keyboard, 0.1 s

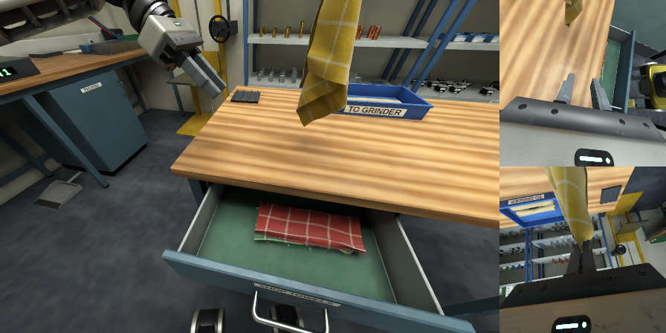R 145 -118 391, 5 71 70, -100 0 7, 3. L -66 110 344, 66 73 -14, -15 -6 -99, 31. Base. Head -3 43. Camera 1115, 0 68 73, 100 0 0

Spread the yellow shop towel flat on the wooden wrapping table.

R> x3 L> d13 r7 w6 l4
